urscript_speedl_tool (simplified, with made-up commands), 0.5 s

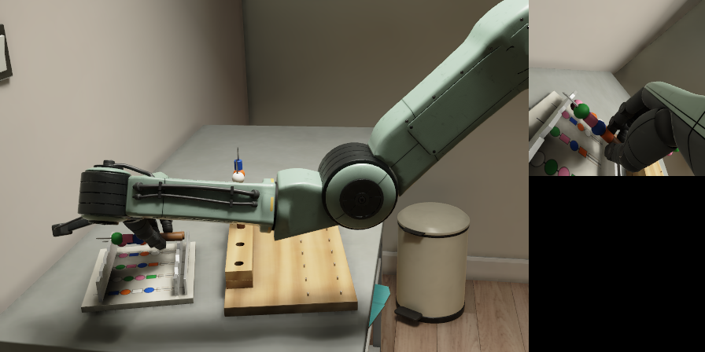R -207 497 1063, 21 89 40, -3 -41 91, 9, tips 19 41 148, 31 68 150, 8 70 149, -14 52 68. Camera 567, -2 35 94, 100 5 0

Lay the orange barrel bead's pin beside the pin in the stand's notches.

speedl(in_tool([0.004, -0.005, 0.009, -0.01, -0.05, -0.02]), a=5)
rq_move(255)
set_thumb([0.000, 0.000, 0.000])
set_index([0.000, 0.000, 0.000])
set_middle([0.000, 0.000, 0.000])
set_ring([0.000, 0.000, 0.000])
